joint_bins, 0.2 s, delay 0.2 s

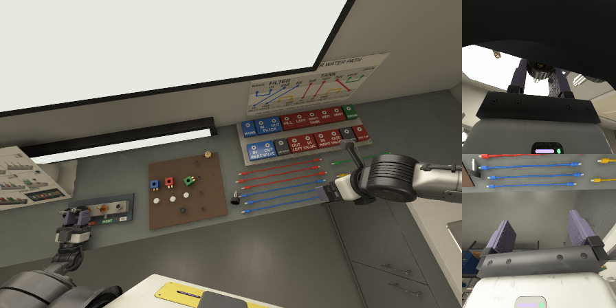R joints -46 138 18 135 84 -38 45, 370 -268 331, 7 5 -100, 52 -85 -1, 94. L joints -46 44 -6 62 -132 -78 12, 115 627 89, 97 16 16, -17 99 2, 40. Torso joints 613. Base. Head 12 69. Camera 215 12 836, 36 8 -93, 21 -98 0

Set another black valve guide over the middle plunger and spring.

128 128 128 128 128 128 128 255 123 116 144 143 137 145 112 2 128 128 128 128 128 128
